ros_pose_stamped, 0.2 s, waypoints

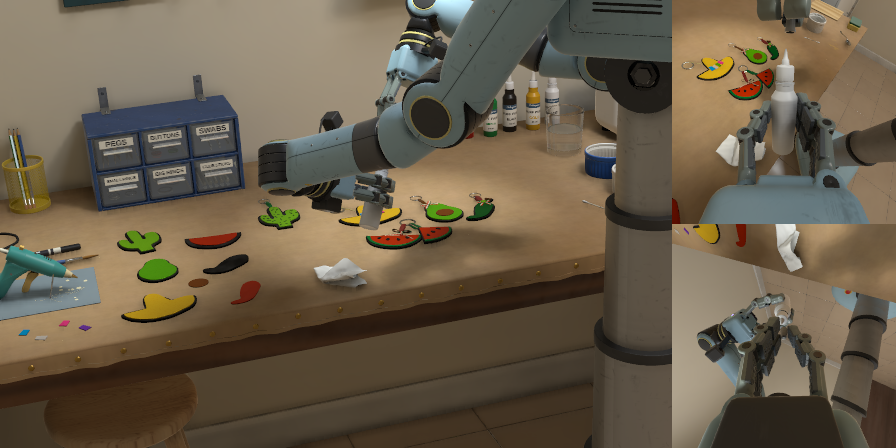R 448 -109 235, 1 62 -78, -63 -60 -49, 10. L 447 -47 157, -23 -86 -46, -97 18 15, 29. Camera -350 1433 815, 47 -79 -39, -87 -49 -6
right_pose: {position: {x: 0.4484, y: -0.1089, z: 0.2346}, orientation: {x: -0.889, y: 0.318, z: 0.104, w: 0.314}}
right_gripper: {position: 0.0100}
left_pose: {position: {x: 0.4475, y: -0.0469, z: 0.1566}, orientation: {x: 0.578, y: -0.631, z: 0.279, w: 0.436}}
left_gripper: {position: 0.0289}

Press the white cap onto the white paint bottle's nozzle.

right_pose: {position: {x: 0.4483, y: -0.1067, z: 0.2318}, orientation: {x: -0.889, y: 0.318, z: 0.104, w: 0.314}}
right_gripper: {position: 0.0000}
left_pose: {position: {x: 0.4474, y: -0.0471, z: 0.1568}, orientation: {x: 0.578, y: -0.631, z: 0.279, w: 0.436}}
left_gripper: {position: 0.0218}
